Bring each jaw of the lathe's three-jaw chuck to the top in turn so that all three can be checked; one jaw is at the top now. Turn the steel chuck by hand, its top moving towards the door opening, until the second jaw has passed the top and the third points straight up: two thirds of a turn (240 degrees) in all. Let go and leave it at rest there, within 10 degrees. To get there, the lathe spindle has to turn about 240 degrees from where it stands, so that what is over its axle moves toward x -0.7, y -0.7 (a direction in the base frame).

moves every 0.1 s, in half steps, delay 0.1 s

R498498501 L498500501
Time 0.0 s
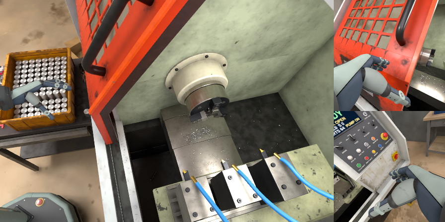C562 R408615177558543569560534428081t513490603i518589604m503590605r489590602e318606122 L429640329581554480467515407081t513510603i518411604m503411605r489410602e379584264

L503492490500502503500t500497501i500503501m500504500r500504500
L508482474503504508500t500493501i500507501m500507500r500507500
R497500500 L520472454505508514500t500490501i500510501m500510500r500510500
L531466438507512520500t500489500i500511500m500511500r500511500
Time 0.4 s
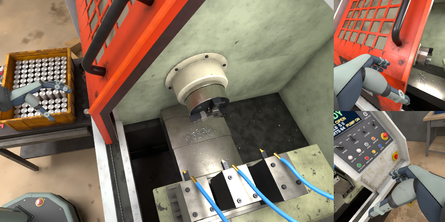C562 R408615177558543569560534428081t513490603i518589604m503590605r489590602e318606122 L430637325579558479464515408078t513506604i518416606m503415605r489415602e380584260

L545466430511516521500t500489500i500510500m500511500r500511500
L558472428516518523500t500489500i500511500m500512500r500511500e538538415
L570484436518516524500t500493500i500503500m500502500r500506500e563546431
L581496448520516523500t501480498i500511499m500506499r500505500e579550449
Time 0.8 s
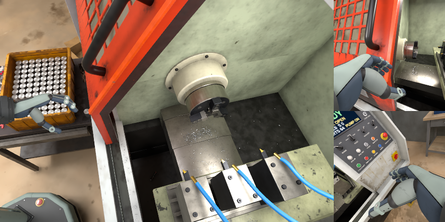C562 R408615176558543569560534428081t513490603i518589604m503590605r489590602e318606122 L441631309565573477451516415052t513493605i518429606m503429605r490428602e387590240

L589512462522516519500t500498500i500501500m500502500r500501500e571548468
L593524476522516516500t500496500i500503500r500502500e547536479
L593528489523514513500t499506500i500498500m500501500
L593530499523512510500t500504500m500501500
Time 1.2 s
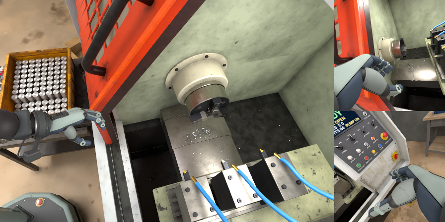C562 R408615176558543569560535428081t513490603i518589604m503590605r489590602e318606122 L461635301551585483438522425041t513486604i518433605m503431605r490431602e401600231

L593534509522510509500
L593536516522510509500
L591536523522508509500
L589536527522508506500e561546521
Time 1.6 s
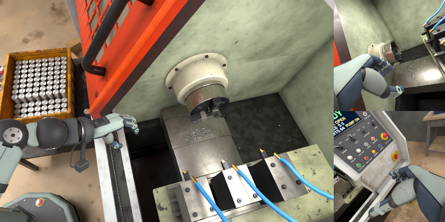C562 R408615176558543569560534428081t513490603i518589604m503590605r489590602e318606122 L482642303542590494430529434044t513489604i518432605m503432605r490432602e414608232

L586534530522508506500e558548526
L588534533520508507500e554546534
L588530536520506507500
L588530538520506510500
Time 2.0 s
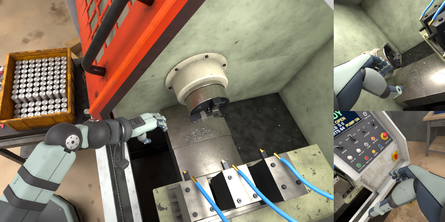C562 R408615177558543569560534428081t513490603i518589604m503590605r489590602e318606122 L502650310537593507425534444044t513489604i518432605m503432605r490432602e426618239

L582526538517506509500
L574522534516506508500
L559516528515506506500
L544512521511504504500
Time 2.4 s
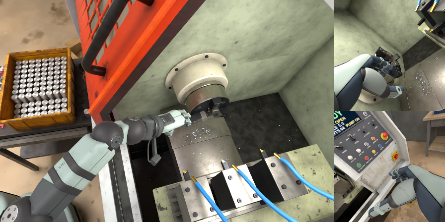C562 R408615177558543569560534428081t513490603i518589604m503590605r489590602e318606122 L521657317530594517419535452044t513489604i518432605m503432605r490432602e435625251

L524506514507502502500
L506500505
hold
hold
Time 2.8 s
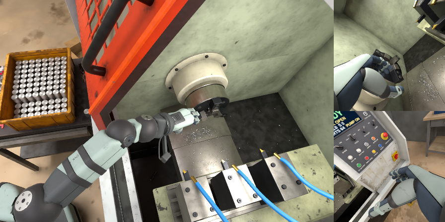C562 R408615177558543569560534428081t513490603i518589604m503590605r489590602e318606122 L526659320529594521418535455044t513489604i518432605m503432605r490432602e438628258

hold
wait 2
L494494499
hold
hold
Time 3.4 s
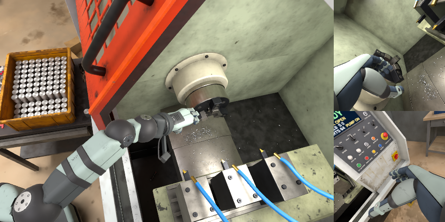C562 R408615177558543569560534428081t513490603i518589604m503590605r489590602e318606122 L525658320529593521418535455044t513489604i518432605m503432605r490432602e438627257

hold
L506506508
L516514518
L520522523
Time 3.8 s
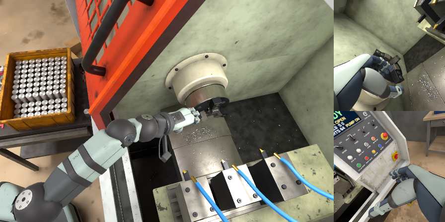C562 R408615177558543569560534428081t513490603i518589604m503590605r489590602e318606122 L526659321529593521418535455044t513489604i518432605m503432605r490432602e438628258

L519528521
L511528514
L503526508
L500524503501502502500
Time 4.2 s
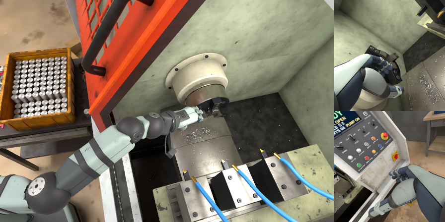C562 R408615177558543569560534428081t513490603i518589604m503590605r489590602e318606122 L530665325529594520418535455044t513489604i518432605m503432605r490432602e440631265

L500522503
L501524502503504500500e508524501
L504534502501504502500
L514546505500504503500
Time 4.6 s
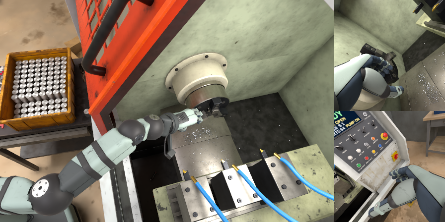C562 R407614176558543569560534428081t513490603i518589604m503590605r489590602e318606122 L531669325530593522417537458044t513489604i518432605m503433603r490432602e441635265

L521554511499506506500m500499503
L523550513m500497503
L520540513498502504500m500494504
L512526509m500492503
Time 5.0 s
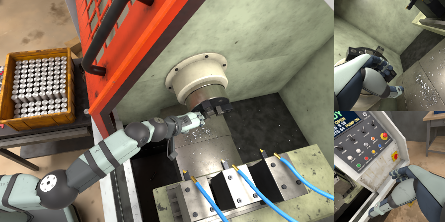C562 R407615176558543569560534428081t513490603i518589604m503590605r489590602e318606122 L534675326529593522416536460042t513489604i518432605m503437604r490432602e442639268

hold
Lm500493501
hold
L498500501m500493500
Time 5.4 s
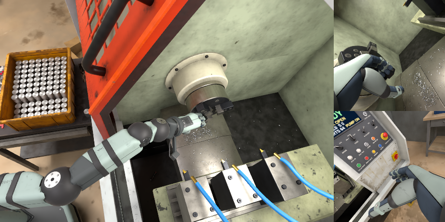C562 R408615177558543569560534428081t513490603i518589604m503590605r489590602e318606122 L536678327529593522415535461043t513489604i518432605m504434606r490432602e443641270

L492492493499500498500m500493500
L487480483499498496500m500493500
L486456468502496493500
L487436460503494490500m500503499
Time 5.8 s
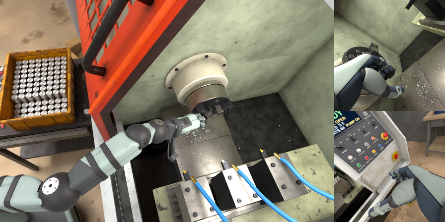C562 R408615177558543569560534428081t513490603i518589604m503590605r489590602e318606122 L534676325530593522416537459047t513489604i518432605m504428606r490432602e443639266

L500420467501494489500m500505499
L515414481501494489500
L526426500500494490500
L531442517501496492500
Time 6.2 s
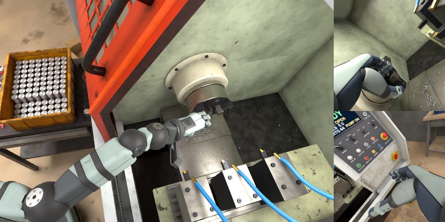C562 R408615176558543569560534428081t513490603i518589604m503590605r489590602e318606122 L536658319537590525422544456045t513489604i518432605m504432605r490432602e440632260

L530464530501498494500
L522482536500498497500
L507492535
L491500527
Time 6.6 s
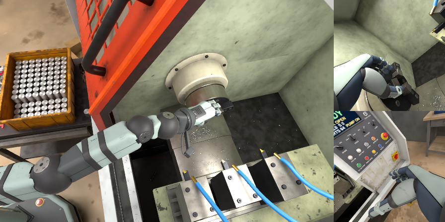C562 R408615177558543569560534428081t513490603i518589604m503590605r489590602e318606122 L543652325539588526424547455045t513489604i518432605m504432605r490432602e440631275

L481504512498500501500
L475508497498500504500
L471510492499502506500e504500462
L468514492498502507500
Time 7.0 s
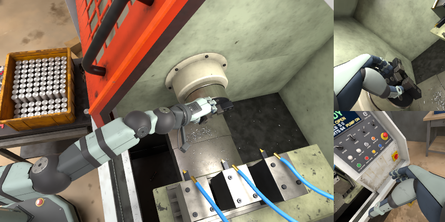C562 R408615177558543569560534428081t513490603i518589604m503590605r489590602e318606122 L539654328538589525423545455045t513489604i518432605m504432605r490431602e439631275

L467526493495500509500r500503500
L464538492493500510500m500507499r500508500
L465552494494500512500m499512499r500512500
L473562498494500515500m499516499r500514500
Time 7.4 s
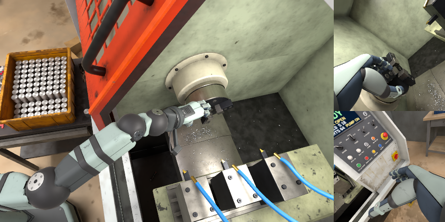C562 R408615177558543569560534428081t513490603i518589604m503590605r489590602e318606122 L534656326535591523421542456050t513489604i518432605m504421605r490422602e440630267

L486570501494502512500m499518499r500514499
L496574505496502508500m500519498r500511499
L506572508499504508500m500519498r500501500
L515564509499506506500m500514499r500496501
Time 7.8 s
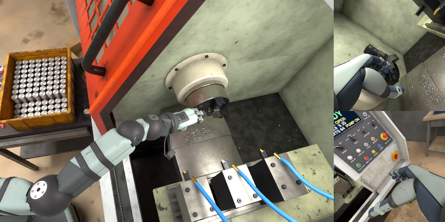C562 R407615176558543569560534428081t513490603i518589604m503590605r489590602e318606122 L531669325530593522417537457043t513489604i518432605m503436604r490438601e441634264

L517544509500504503500m500504501r500494501
L515534509500504503500m500498502r500494501
L510524507m500494502r500494501
Lm500491503r500493500
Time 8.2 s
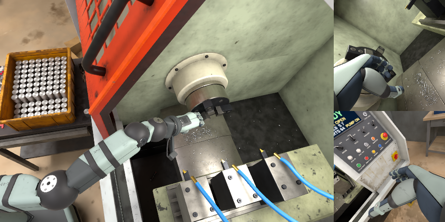C562 R407615176558543569560534428081t513490603i518589604m503590605r489590602e318606122 L534676326529593522415536461038t513489604i518432605m503445603r490435602e442639268

Lm500489503
Lm500487503r499494500
L502506503m500486502
L496496495499500498500m500484502
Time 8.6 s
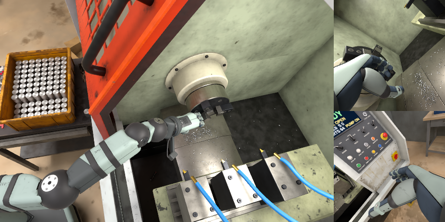C562 R407615176558543569560534428081t513490603i518589604m503590605r489590602e318606122 L534677326529593522415536461039t513489604i518432605m503443604r490432602e443640268

L492484486501498494500m500483502e500500464
L493462475503498490500m500486501r500501500
L496440468503498488500m500494500r500503500
L508420471503498485500m500504499
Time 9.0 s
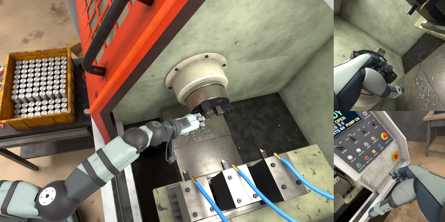C562 R409615177558543569560535428081t513490603i518589604m503590605r489590602e318606122 L534671323534591524418541460048t513489604i518432605m503425606r489429602e442639261

L524414482505496484500m500507499
L538426501505496484500m500507499
L545446516505498486500m500504500
L540468529503498490500
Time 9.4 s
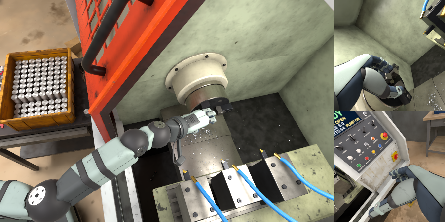C562 R408615176558543569560534428081t513490603i518589604m503590605r489590602e318606122 L541655320544586528424552460045t513489604i518432605m503431605r489431602e441633261

L529486538502498493500
L511496537501500494500
L493502530
L481502515498500501500
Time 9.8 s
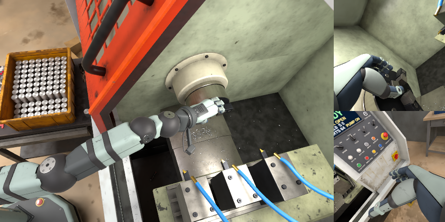C562 R408615177558543569560534428081t513490603i518589604m503590605r489590602e318606122 L546652328547583529427555460045t513489604i518432605m503432605r489431602e441635276

L473502501499500506500
L470502490498500507500
L467504490496498508500
L463512491496496511500r501504500
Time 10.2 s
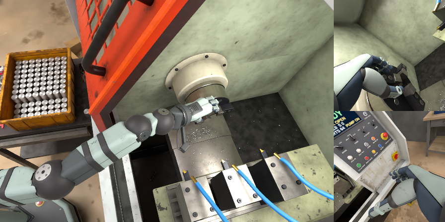C562 R408615177558543569560534428081t513490603i518589604m503590605r489590602e318606122 L541653328544585528425552459046t513489604i518432605m503429606r489426602e441633272

L457520490494496512500r501509500e502502466
L454532490491496515500m500511499r500513500
L457546490489494516500m500515498r500515500
L470556493491494515500m499517498r500517499
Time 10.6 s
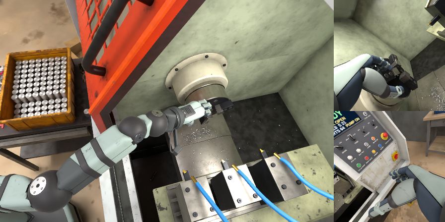C562 R408615177558543569560534428081t513490603i518589604m503590605r489590602e318606122 L534657326537590525422544456050t513489604i518432605m504422606r489423602e440632266

L480564497493496513500m499518498r500517498
L490560500m499519498r500513498
L497552502495498506500m500519498r500501500
L500532503m500512498r500494501
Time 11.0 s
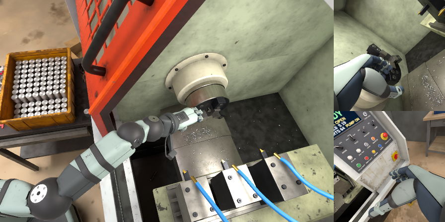C562 R407615176558543569560534428081t513490603i518589604m503590605r489590602e318606122 L531667325531592523420538454042t513489604i518432605m503437604r489440601e441634262

Lm500503500r500492501
Lm500498501r500494501
Lm500495502
Lt500499500i500501500m501493503r500499500
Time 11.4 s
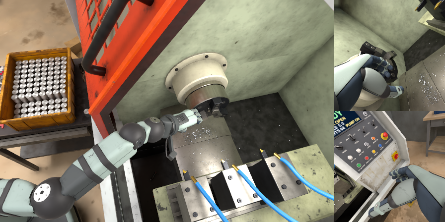C562 R408615177558543569560534428081t513490603i518589604m503590605r489590602e318606122 L531669325530593522420537453039t513489604i518432605m503444602r489433602e441636263

L494492495t500503500i500497500m501487503r500496500
L485478487t500506500i500494500m501481503r500492500
L469462473t500510500i500490500m500479501r500490500
L456450463t500512500i500489500m499485500r500489500
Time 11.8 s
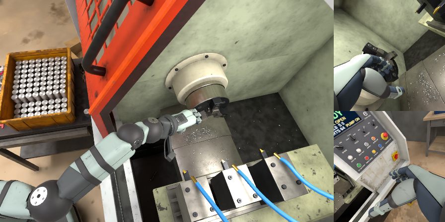C562 R408615177558543569560534428081t513490603i518589604m503590605r489590602e318606122 L529667324529593522420537453051t513492604i518429605m504429605r489427602e441634261

L446444453t500512500i500490501m499489500r500490500
L437442448t500512499i500489499m500491500r500492500e472474431
L436446446t500509499i500492499m500492500r500491500e468480432
L434448444r500494500e463478435
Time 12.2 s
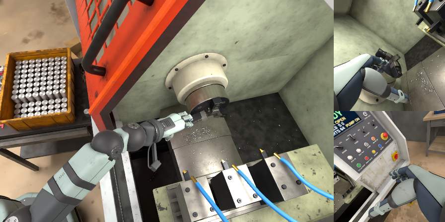C562 R408615177558543569560534428081t513490603i518589604m503590605r489590602e318606122 L517655313530593522420537453080t513507604i518414605m503414606r489416602e435628247

L433452446r500496500
L432454444i500498499
L435458449
L442464454
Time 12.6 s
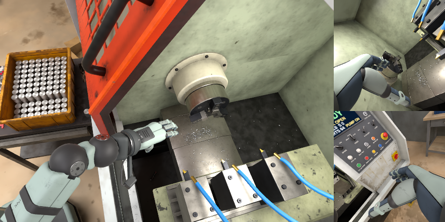C562 R408615177558543569560534428081t513490603i518589604m503590605r489590602e318606122 L504646302530593522420537453081t513510603i518412605m503411605r489410602e426623233

L455474464
L468480474e479498476
L482488486
hold
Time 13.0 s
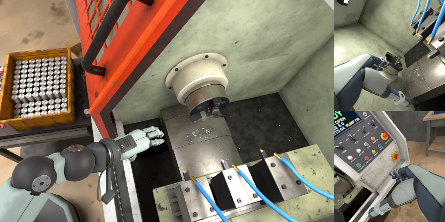C562 R408615176558543569560534428081t513490603i518589604m503590605r489590602e318606122 L493639294530593522420537453081t513511603i518415605m503410605r489410602e418620224

hold
hold
L497500502
hold
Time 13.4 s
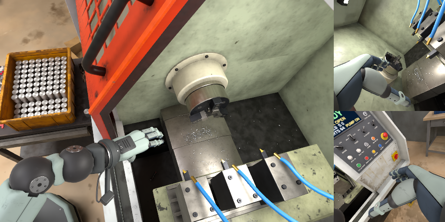C562 R408615177558543569560534428081t513490603i518589604m503590605r489590602e318606122 L493639293530593522420537453081t513511603i518415605m503410605r489410602e418620224

hold
hold
hold
hold
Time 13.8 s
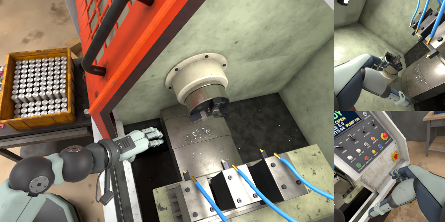C562 R408615177558543569560534428081t513490603i518589604m503590605r489590602e318606122 L493639294530593522420537453081t513511603i518415605m503410605r489410602e418620224

hold
hold
hold
hold
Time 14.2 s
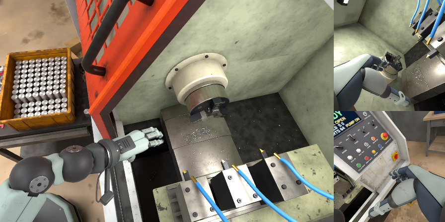C562 R408615177558543569560534428081t513490603i518589604m503590605r489590602e318606122 L493639294530593522420537453081t513511603i518415605m503410605r489410602e418620224

done
